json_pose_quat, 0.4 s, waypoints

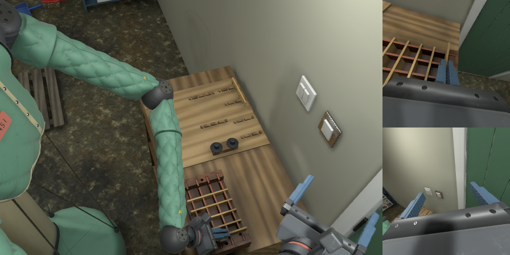R 879 -307 691, 65 75 -12, 76 -65 7, 110. L 734 -160 99, 79 24 -57, 29 -96 0, 4. Camera 612 -566 1285, 1 58 -81, 100 -2 0
{"right": {"position": [0.879, -0.307, 0.691], "rotation": [0.255, -0.669, -0.335, -0.613], "gripper": 0.110}, "left": {"position": [0.734, -0.160, 0.099], "rotation": [0.070, -0.875, -0.131, -0.461], "gripper": 0.004}}

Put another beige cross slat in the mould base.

{"left": {"position": [0.734, -0.159, 0.083], "gripper": 0.000}}
